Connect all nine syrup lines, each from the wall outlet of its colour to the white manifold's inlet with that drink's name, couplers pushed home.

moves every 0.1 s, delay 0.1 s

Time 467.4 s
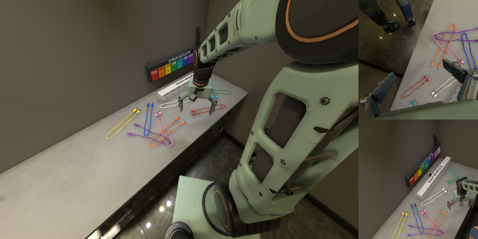C553 R522616351500600499401500516138e535499277 E510553

hold
E491494
E470481
E450468
E444464
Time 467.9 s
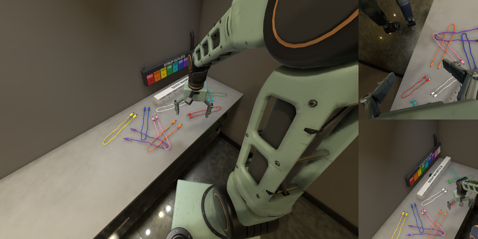C549 R510618351500600499400500507138e531500279 E504549

E459473
hold
hold
hold
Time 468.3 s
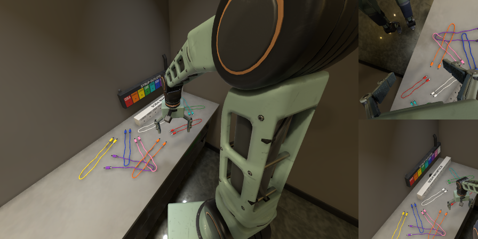C544 R493620350500600499400500493138e523502281 E496544

hold
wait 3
B501499501
B502496504
B504493508
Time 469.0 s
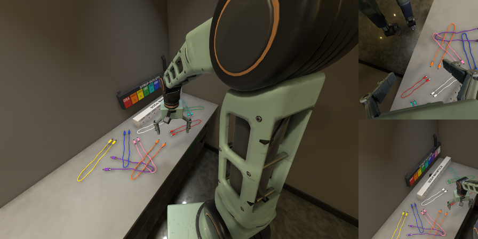C544 R493620350500600499400500492138e523503281 E496544

B505490511
B507487513
B508485516
B509483519
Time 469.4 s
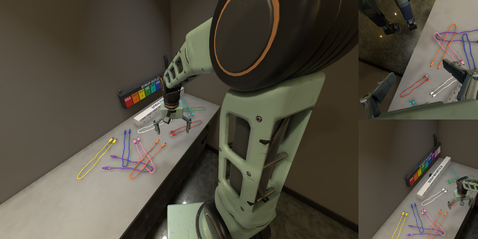C544 R493620350500600499400500492138e523503281 E496544

B511480521
B513477524
B514476526
B515473529
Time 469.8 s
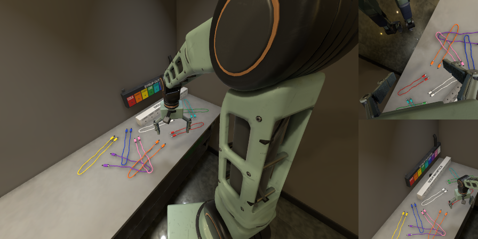C544 R493620350500600499400500492138e523503281 E496544

B516471531
B517469534
B518468535
B519467537
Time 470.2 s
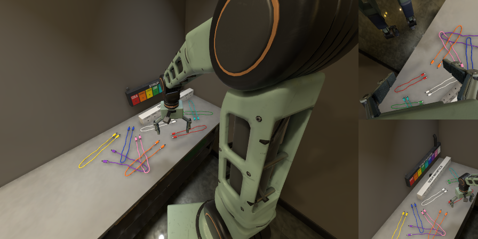C544 R493620350500600499400500492138e523503281 E496544

B520466538
B520464539
B521463540
B522462541
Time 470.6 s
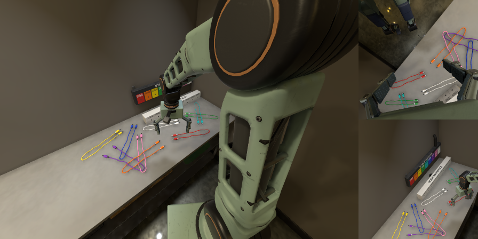C544 R493620350500600499400500492138e523503281 E496544

B523461542
B522461542
B522461543
B523461543
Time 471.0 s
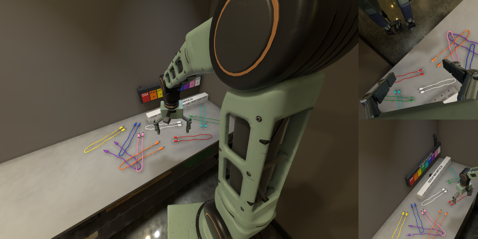C544 R493620350500600499400500492138e523503281 E496544

B522462542
B522462542
B522462542
B522462540
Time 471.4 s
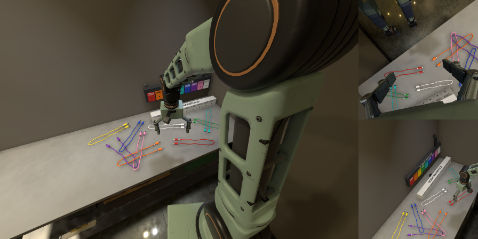C544 R493620350500600499400500492138e523503281 E496544

B520464539
B520465538
B519467536
B518468535
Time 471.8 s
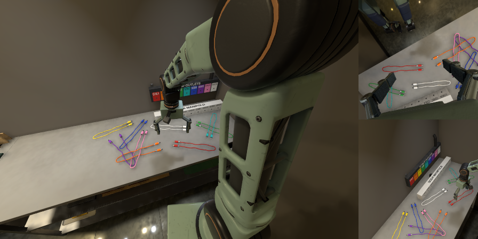C544 R493620350500600499400500492138e523503281 E496544

B517470533
B516471531
B515473529
B513476526
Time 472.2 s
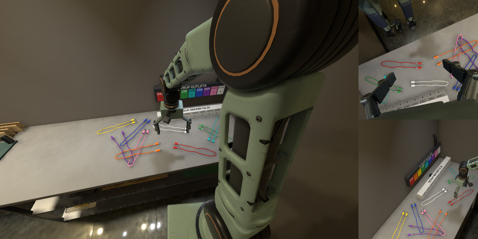C544 R493620350500600499400500492138e523503281 E496544

B512478524
B511480522
B510482519
B508485516
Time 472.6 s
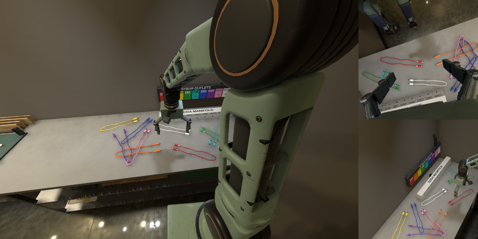C544 R493620350500600499400500492138e523503281 E496544

B507488513
B505491510
B503493507
B502496504
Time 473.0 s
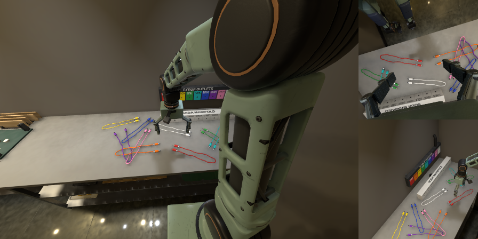C544 R493620350500600499400500492138e523503281 E496544

hold
hold
hold
hold
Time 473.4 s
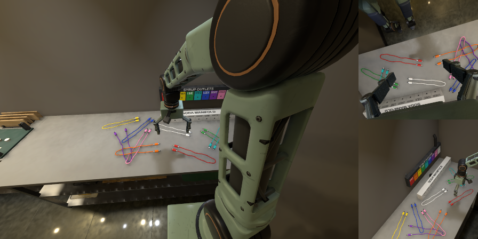C544 R493620350500600499400500492138e523503281 E496544

hold
R501503504502504500460
R503506508504509500460
R505510512505513500460
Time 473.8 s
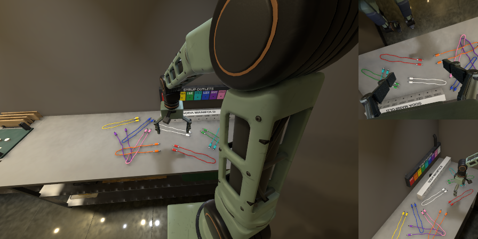C544 R493621351500600502400500499132e523503282 E496544

R506512515506516500460
R507513515507518499460
R507513515507517499460
R507513516507517499460
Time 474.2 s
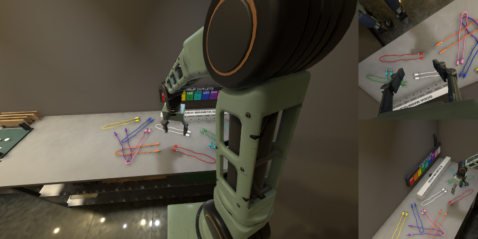C544 R496627358503599511403500524077e521504284 E496544

R507513516507518498460
R507513516507517497465
R506513516507517497500
R506513516507517496500
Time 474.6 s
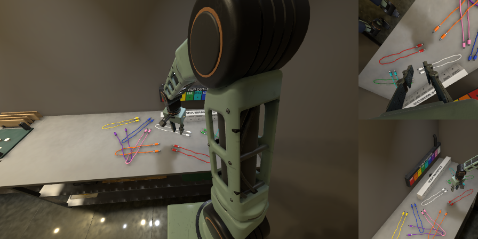C544 R499633365511598519412500548028e516506289 E496544

R507513515506517496500
R507513515506518496500
R507513516506518496500
R506513516505517495500
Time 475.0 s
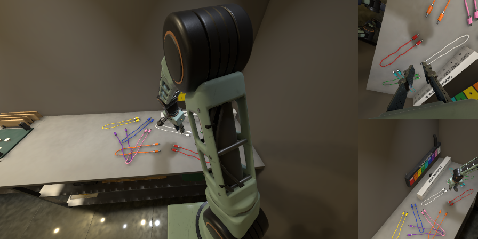C544 R502638372522595523428500570028e506511294 E496544

R507513515505517494500
R507513515505517494500
R508513515505517494500
R508513515504517494500
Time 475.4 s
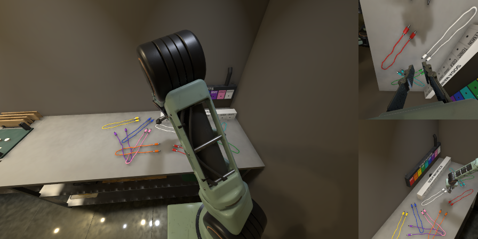C544 R505644378537590522448500586028e495520300 E496544

R507513515503518494500
R506513515503517494500
R507513515503517493500
R507513515502517493500
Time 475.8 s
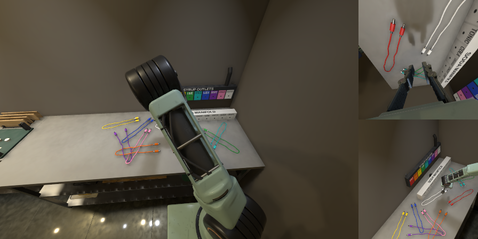C544 R508650385550585514473500596028e485532309 E496544

R507513515502517493500
R507514515501517493500
R507513515501517493500
R507513515501517493500
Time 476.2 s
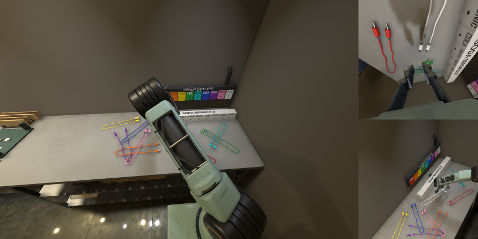C544 R511656391561579500499500600028e481549319 E496544

R507514515500517493500
R506514514499516494500
R506514513499515494500
R504513509500512495500
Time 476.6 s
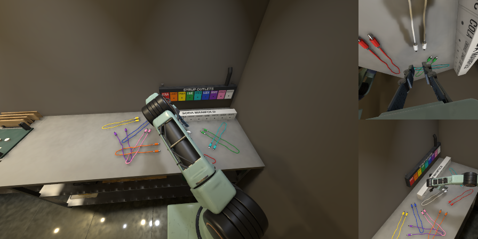C544 R514662397567573483524501597028e484572331 E496544

R501512504500508497500
R500506501500504499500
R500502500
hold
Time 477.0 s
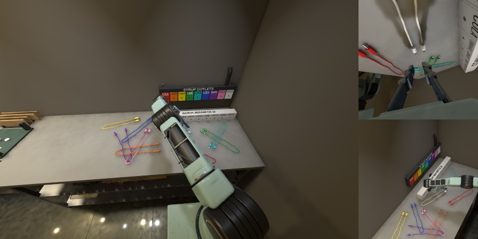C544 R515665398567571477532500595028e488581335 E496544

hold
R498513500
R497527500500499500500
R498532500
R498528500
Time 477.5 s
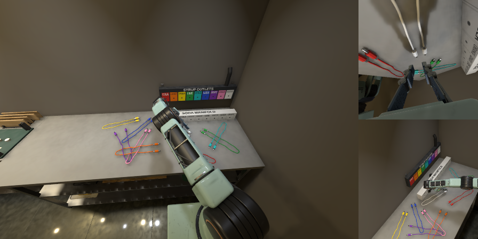C544 R514673397567571478531500595028e488588335 E496544

R499523500
R499518500
R500509500
hold
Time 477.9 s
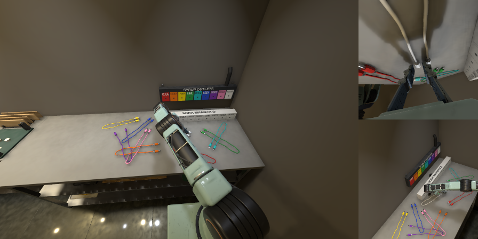C544 R513682397567571478531500595028e490596336 E496544

R500500500
R500500500500500500472
hold
R500500501
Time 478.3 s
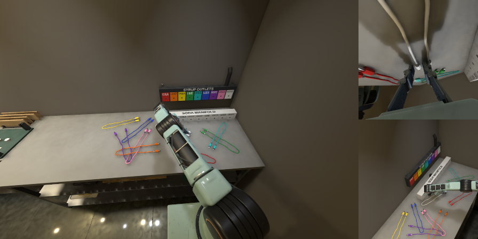C544 R514682397567571478531500595024e490596336 E496544

hold
R500500500
hold
hold
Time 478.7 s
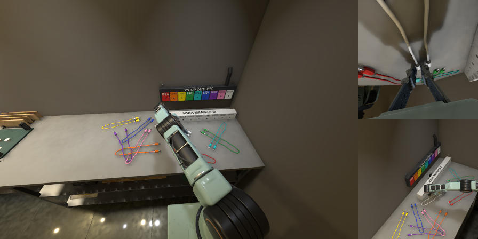C544 R514682398567571478531500595014e490596336 E496544

hold
R500486500500498500500
R502472500499496500500
R510460499499493503500
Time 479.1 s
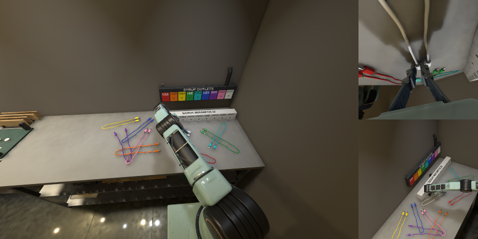C544 R514678397568571479529500596014e487588335 E496544

R521457497498489504500
R530454496497486506500
R535458494496485506500
R539459494496485506500
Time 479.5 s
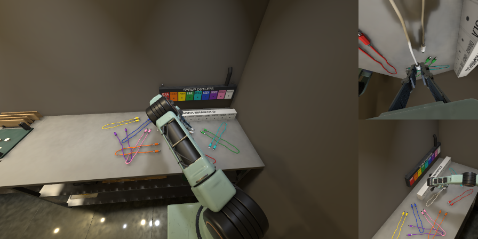C544 R523659397565575489512505599014e487558328 E496544

R539459494496484506500
R538459494495484506500
R537460494494485506500
R537460495494485505500
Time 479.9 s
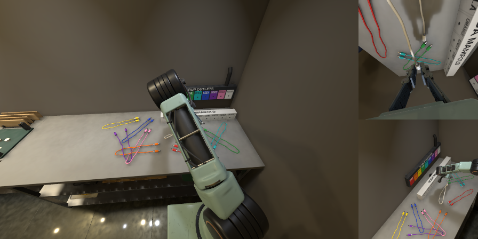C544 R540642395559581499487511598014e498534320 E496544

R538459495494485504500
R538460495494485504500
R537460495494485504500
R537459496493485504500
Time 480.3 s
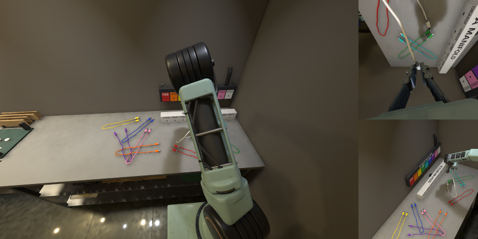C544 R556624393552585505463517591014e512520311 E496544

R537458495493485504500
R538459496493485503500
R538459495493485502500
R537459495492485502500
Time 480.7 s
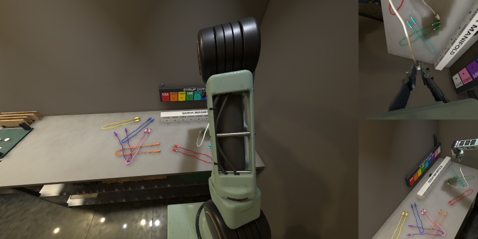C544 R572606391546588508443523579014e525512303 E496544

R536459495492485502500
R538459495492485501500
R538459496493485500500
R538461498493484499500
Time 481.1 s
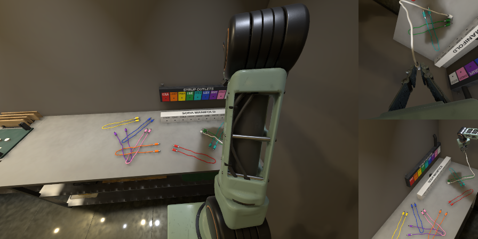C544 R588588389542591507426529561014e534510300 E496544

R538463500493483498500
R537472506494483497500
R535482513497482496500
R529500523500481495500
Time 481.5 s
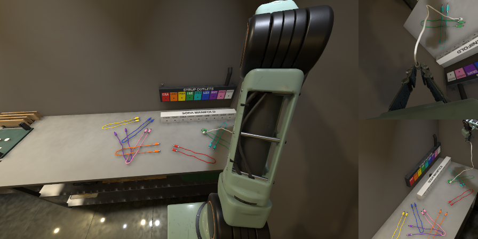C544 R605574390542590510414536537014e541511303 E496544

R520516530504482494500
R510530536507485494500
R503539538509487495500
R499544538510488496500
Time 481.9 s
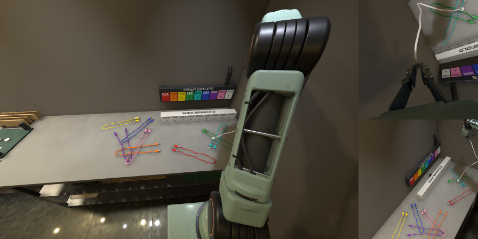C544 R612582404544586526410541518014e544514306 E496544

R497545537510489497500
R496545536510489497500
R495544536510489497500
R495544535510489498500
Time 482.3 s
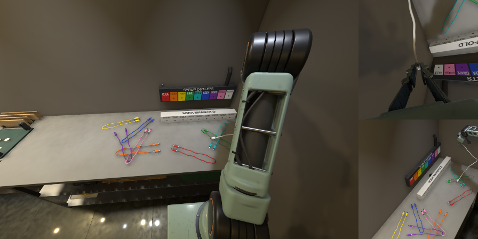C544 R612601419543579544410543509014e546519313 E496544

R495545536510489499500
R496545536510489498500
R495544536510490498500
R494544535509490499500
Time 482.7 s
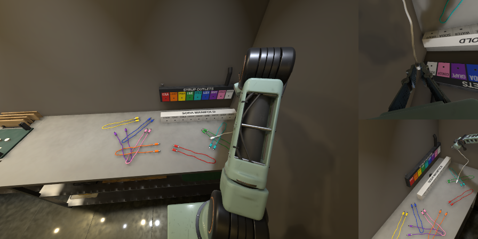C544 R611620435537571561411545501014e553530323 E496544

R495541534508490499500
R496537533506492499500
R495533532504494500500
R495527527502496500500
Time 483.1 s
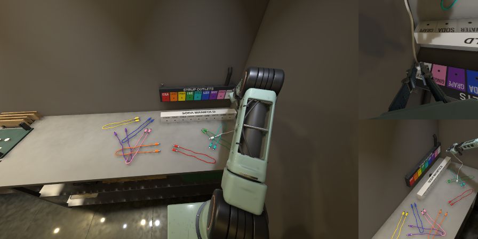C544 R610637449530564571412547495014e561546331 E496544

R496520520501498500500
R496510511
R497503504
hold
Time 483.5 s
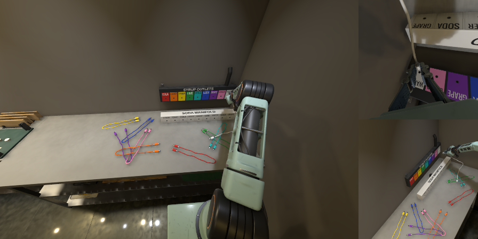C544 R609644456528563573412547493014e562553334 E496544

R499500500
hold
hold
hold
R499500501
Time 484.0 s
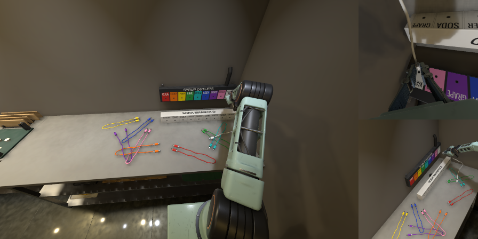C544 R609644456528563573412547493014e562553334 E496544

hold
hold
hold
hold
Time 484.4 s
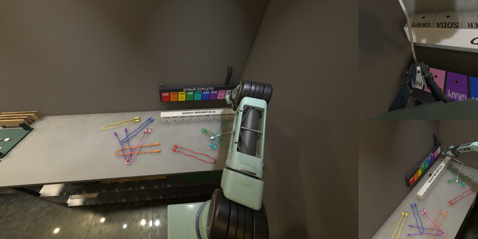C544 R608644456528563573412547493014e562553335 E496544

R502499507500499500500
R504498514
R505499518
R503498517500499500500
